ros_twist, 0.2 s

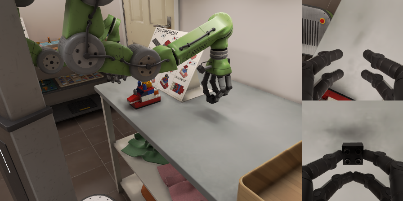R 457 -365 81, 1 0 -100, 36 93 0, 25, tips 19 -20 146, 18 21 147, -18 5 141, -18 -5 141. L 410 115 76, 0 0 -100, 99 17 0, 30, tips 19 23 146, 18 -23 146, -18 -22 146, -18 23 146. Base. Camera -314 -684 469, 69 58 -44, 61 -79 -7

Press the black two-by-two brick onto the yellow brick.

right_twist: {linear: {x: -0.024, y: 0.176, z: 0.113}, angular: {x: 0.00, y: 0.00, z: 0.00}}
right_gripper: {position: 0.010}
right_thumb: {thumb_x: 0.000, thumb_y: 0.000, thumb_z: 0.000}
right_index: {index_x: 0.000, index_y: 0.000, index_z: 0.000}
right_middle: {middle_x: 0.000, middle_y: 0.000, middle_z: 0.000}
right_ring: {ring_x: 0.000, ring_y: 0.000, ring_z: 0.000}
left_twist: {linear: {x: 0.000, y: 0.000, z: 0.000}, angular: {x: 0.00, y: 0.00, z: 0.00}}
left_gripper: {position: 0.030}
left_thumb: {thumb_x: 0.000, thumb_y: 0.000, thumb_z: 0.000}
left_index: {index_x: 0.000, index_y: 0.000, index_z: 0.000}
left_middle: {middle_x: 0.000, middle_y: 0.000, middle_z: 0.000}
left_ring: {ring_x: 0.000, ring_y: 0.000, ring_z: 0.000}
cmd_vel: {linear: {x: 0.000, y: 0.000}, angular: {z: 0.00}}
